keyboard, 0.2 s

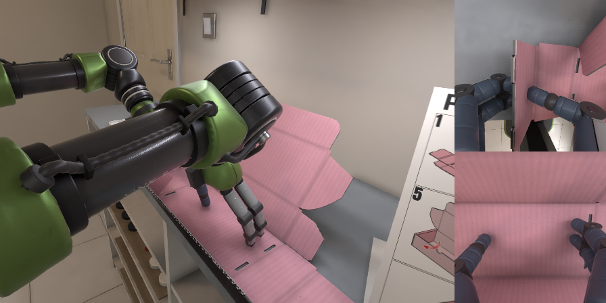R 16 293 366, 22 96 17, 69 -3 -72, 106, tips 0 -62 145, 12 60 146, -12 61 147. L -126 290 532, 30 96 0, 57 -18 -80, 0, tips 0 4 126, 12 -12 128, -12 -9 129. Base. Camera 313, 2 42 91, 100 -5 0

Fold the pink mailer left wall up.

R> z2 L> middle 0 1 -1
